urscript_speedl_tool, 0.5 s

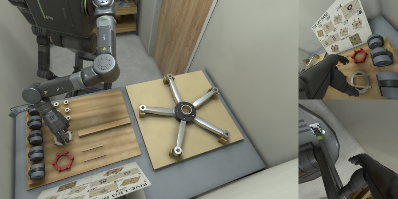R -569 1288 979, 65 54 54, -68 72 10, 96, tips 15 -12 123, 21 106 124, 4 106 125, -12 107 122, -28 104 102. L -325 860 340, 1 100 -2, -69 2 72, 92, tips 15 7 125, 24 -101 125, 6 -101 125, -10 -40 66, -22 -39 60. Base. Camera 1776, 9 84 54, 99 -11 0

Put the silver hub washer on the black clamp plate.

speedl(in_tool([0.000, 0.000, 0.000, 0.00, 0.00, 0.00]), a=5) # right
rq_move(0) # right
set_thumb([0.000, 0.000, 0.000]) # right
set_index([0.000, 0.000, 0.000]) # right
set_middle([0.000, 0.000, 0.000]) # right
set_ring([0.000, 0.000, 0.000]) # right
set_little([0.000, 0.000, 0.000]) # right
speedl(in_tool([0.004, 0.001, 0.019, 0.00, 0.00, 0.00]), a=5) # left
rq_move(10) # left
set_thumb([0.000, 0.000, 0.000]) # left
set_index([0.000, 0.000, 0.000]) # left
set_middle([0.000, 0.000, 0.000]) # left
set_ring([0.000, 0.000, 0.000]) # left
set_little([0.000, 0.000, 0.000]) # left
set_base([0.000, 0.000, 0.000])
